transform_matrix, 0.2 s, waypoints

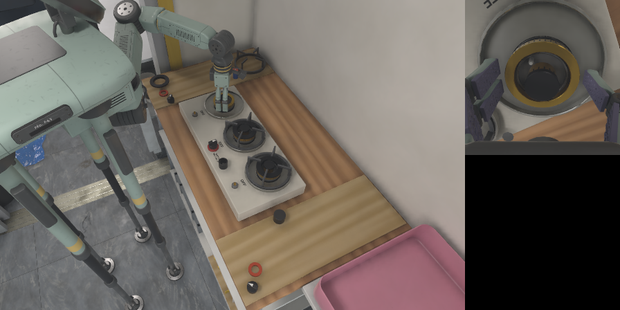R 578 -77 898, 0 0 -100, 78 63 0, 95. Base. Camera -59 -781 1763, 43 44 -79, 71 -70 -1
matrix: -0.627 0.779 -0.001 0.578 0.779 0.627 0.002 -0.077 0.002 0.000 -1.000 0.898; gripper: 0.095
base: 0.000 0.000 0.000

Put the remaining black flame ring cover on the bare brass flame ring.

matrix: -0.628 0.779 -0.001 0.578 0.779 0.628 0.001 -0.075 0.001 0.000 -1.000 0.910; gripper: 0.101
